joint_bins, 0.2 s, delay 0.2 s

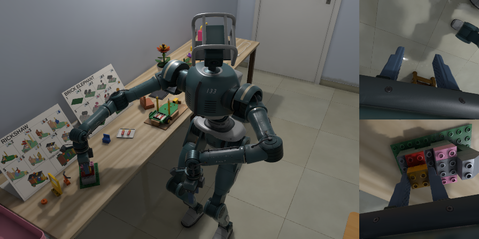R joints 73 31 -69 46 -109 89 -130, 610 -322 78, -1 0 -100, -59 -80 1, 31. L joints 93 46 -104 104 89 -79 -16, 448 204 105, -1 2 -100, -96 -27 0, 50. Torso joints 379. Base. Camera 1216 755 1194, -63 -51 -59, -62 78 -2

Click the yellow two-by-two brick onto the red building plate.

126 126 127 125 128 125 127 1 128 128 128 128 128 128 128 115 128 128 128 128
